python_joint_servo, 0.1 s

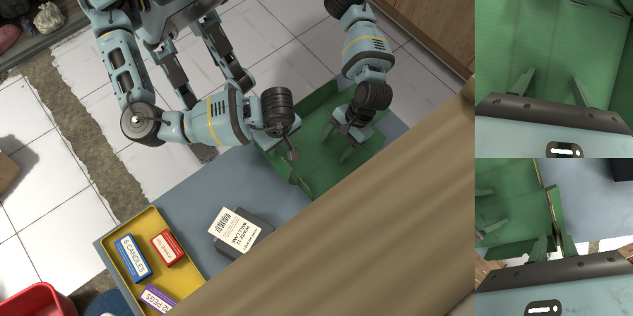R joints 106 24 -67 83 78 -104 57, 572 -126 913, -2 4 -100, -4 -100 -4, 28. L joints 100 11 -73 50 89 -74 -59, 641 35 798, -3 -42 -90, -100 6 0, 69. Torso joints 376. Base. Camera 914 -465 1914, -35 22 -91, 63 77 -6
right.servo_j([1.855, 0.416, -1.177, 1.443, 1.360, -1.811, 1.000])
right.gripper.move(0.028)
left.servo_j([1.754, 0.189, -1.279, 0.880, 1.557, -1.300, -1.038])
left.gripper.move(0.069)
torso.move(0.376)
base.move(0.000, 0.000, 0.000)

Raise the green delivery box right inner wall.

right.servo_j([1.921, 0.434, -1.226, 1.437, 1.424, -1.798, 0.992])
right.gripper.move(0.036)
left.servo_j([1.747, 0.177, -1.284, 0.860, 1.556, -1.299, -1.050])
left.gripper.move(0.070)
